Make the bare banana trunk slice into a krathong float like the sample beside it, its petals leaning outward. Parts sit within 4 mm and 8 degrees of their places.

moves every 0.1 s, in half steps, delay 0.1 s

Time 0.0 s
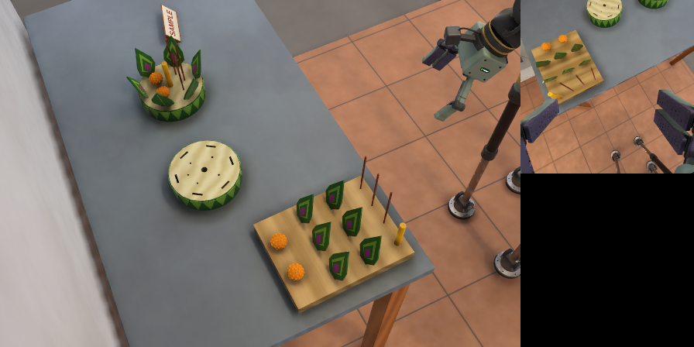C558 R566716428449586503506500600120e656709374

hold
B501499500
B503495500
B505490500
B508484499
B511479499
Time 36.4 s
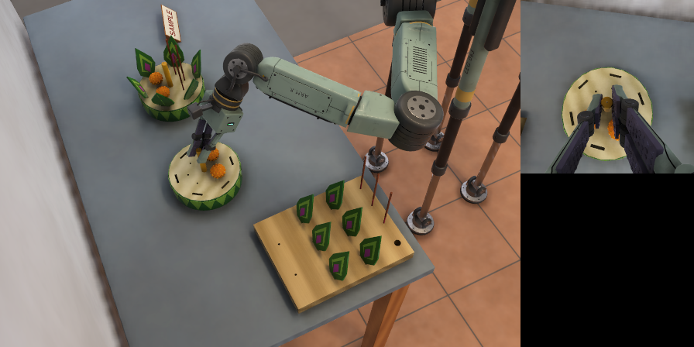C558 R446765432453583469445500583014e559734424

hold
hold
hold
R500482500
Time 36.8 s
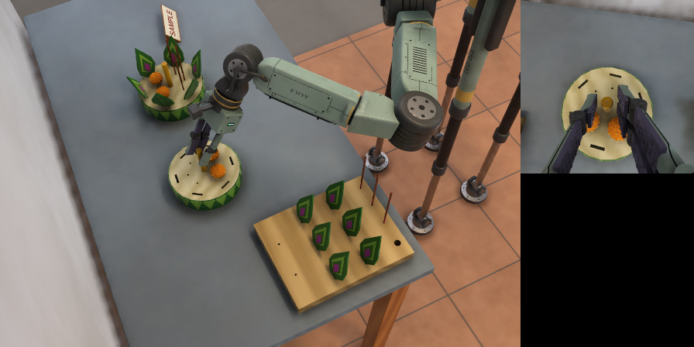C558 R445765432453583469445500583028e559734424

R500464500
R500452500e496482501
R502452499e494480502
R505454496502500499500e498482501
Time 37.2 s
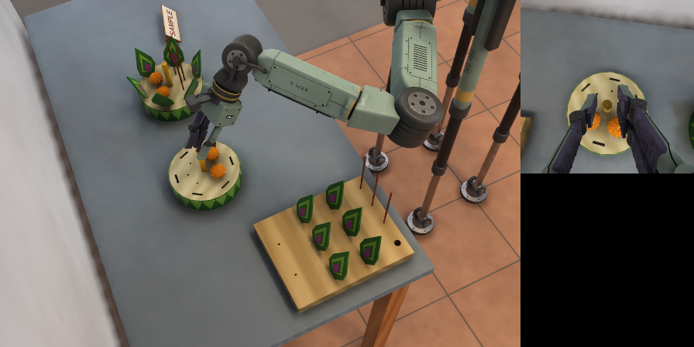C558 R446758432453583469445500583028e558731424

R514454492e504476502
R533450484505502494500e520476500
R555444473507502489533
R574446462509504485500
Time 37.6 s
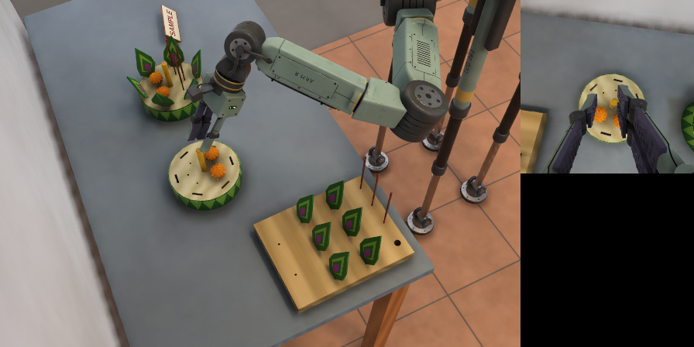C558 R450748429455585471446500584028e559726424

R588456457511506481500
R596472453512506480500
R599486451512506480500
R602502448513506477500e563484506
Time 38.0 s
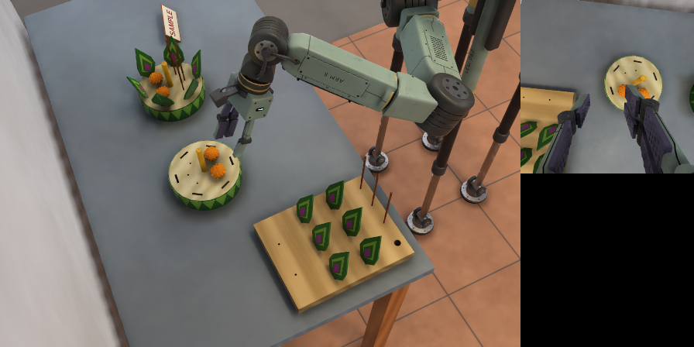C558 R469739420465592480449500586052e570722424

R599516448512506476500e565470512
R599528448513506475500e566462517
R593538450513506475500e555474515
R586548454512506476500e541478514
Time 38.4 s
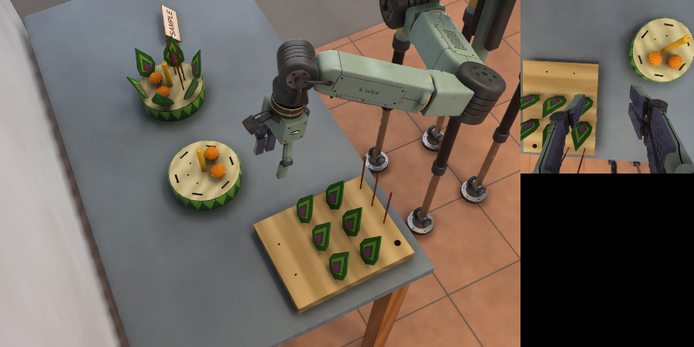C558 R490743409481598490453500588061e584717427

R572556459513506477500e527488509
R551554471509504483500
R532550480505504486500
R514542492502502493500
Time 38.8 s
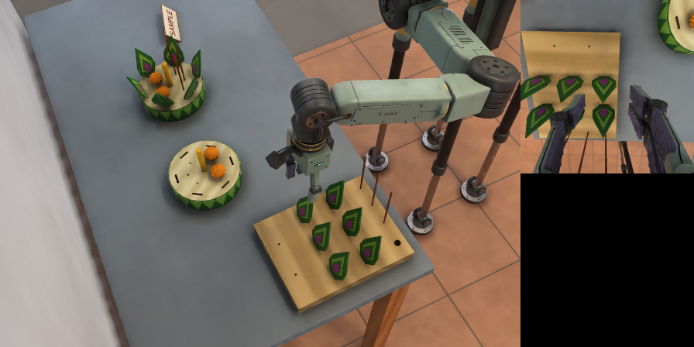C558 R504754402495600498457499590061e591715428

R503534498
R500520500
hold
hold
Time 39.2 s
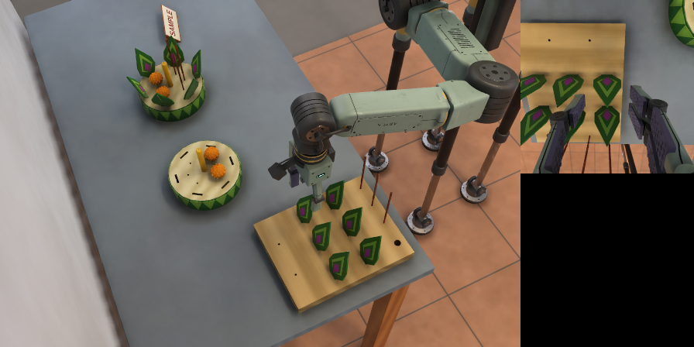C558 R505760401497600499457500590061e591718428

hold
R497514500
R497532500
R499550498
R499556498
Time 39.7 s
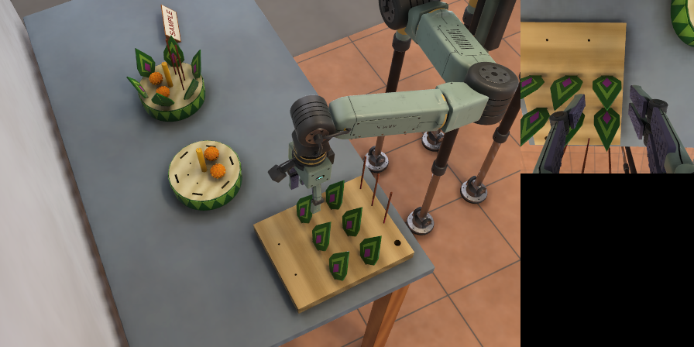C558 R504763401497600499457500590061e591719428

R497554500
R497542500
R500532500
R500526500
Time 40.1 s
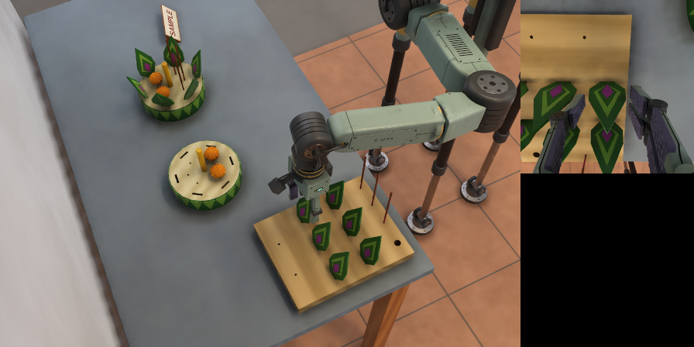C558 R504774401497600499457500590061e592725427

R500524500
R500522500
R500514500
hold
